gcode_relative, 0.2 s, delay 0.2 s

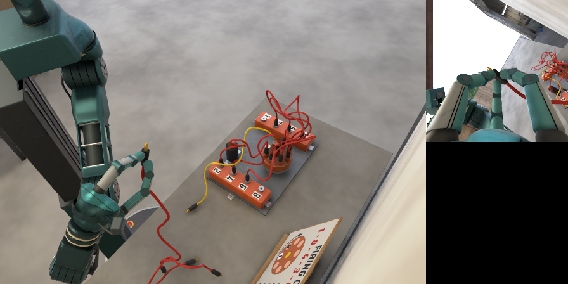R 136 -409 662, 87 47 16, 9 16 -98, 12, tips 0 -12 152, 13 8 152, -13 7 152. Base. Camera 149 -841 1180, 20 61 -77, 91 -40 -8

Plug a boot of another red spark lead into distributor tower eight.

G91 G1 X0.0 Y0.0 Z0.0 A0.0 B0.0 C0.0 S0.0
